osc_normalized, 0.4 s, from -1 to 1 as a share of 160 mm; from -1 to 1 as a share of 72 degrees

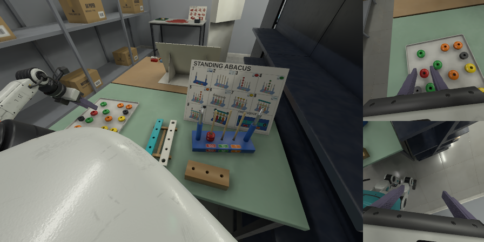R 250 -340 287, 0 0 -100, 0 -100 0, 128. L 170 800 58, 43 27 -86, 53 -85 0, 44. Base. Head 46 44. Camera 127 59 494, 50 52 -69, 72 -70 0

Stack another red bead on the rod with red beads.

[0.000, 0.000, 0.000, 0.000, 0.000, 0.000, -1.00, -0.001, 0.004, -0.190, -0.005, 0.005, 0.000, 0.31, 0.000, 0.000, 0.000, 0.000, 0.000]
